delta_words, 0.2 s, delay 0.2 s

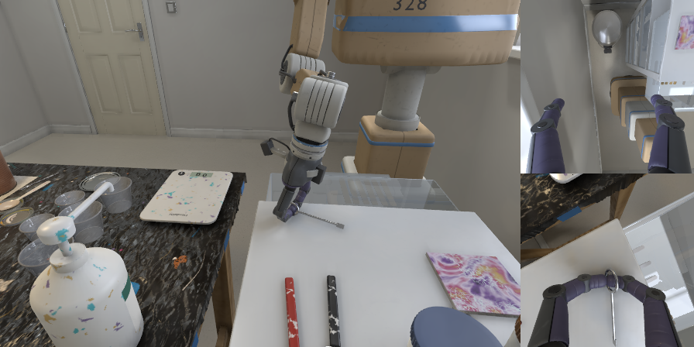R 53 357 462, -16 98 9, 57 2 82, 0, tips 0 -8 131, 0 5 131. L 651 97 390, 0 100 0, -99 0 11, 126, tips 0 75 146, 0 -74 147. Camera 514, -1 49 87, 100 1 0

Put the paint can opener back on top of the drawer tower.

R right 2 down 3 tipaway 0t500513491i500479482 L right 0 tipaway 0
